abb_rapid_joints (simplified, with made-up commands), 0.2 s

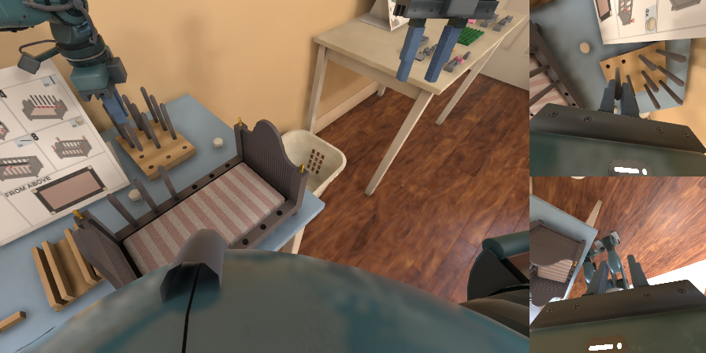R joints 116 60 -99 93 -65 112 -128, 409 -327 300, -24 6 -97, -25 -97 0, 35. L joints 110 24 -124 66 -62 75 -55, 584 196 170, 0 0 -100, 100 3 0, 11. Torso joints 322. Base. Head -12 52. Camera 103 -16 503, 60 -13 -79, -21 -98 0
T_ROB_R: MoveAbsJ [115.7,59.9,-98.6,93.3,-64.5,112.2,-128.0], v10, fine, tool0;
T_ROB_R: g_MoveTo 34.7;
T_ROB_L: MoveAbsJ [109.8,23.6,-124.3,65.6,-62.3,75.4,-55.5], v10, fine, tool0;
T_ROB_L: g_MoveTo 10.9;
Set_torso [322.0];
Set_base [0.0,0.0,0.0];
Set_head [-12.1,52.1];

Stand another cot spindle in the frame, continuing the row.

T_ROB_R: MoveAbsJ [115.7,59.9,-98.6,93.3,-64.6,112.1,-128.0], v10, fine, tool0;
T_ROB_L: MoveAbsJ [115.2,23.9,-125.3,78.0,-61.4,73.2,-45.9], v300, fine, tool0;
T_ROB_L: g_MoveTo 0.0;
Set_base [-0.1,0.0,0.0];
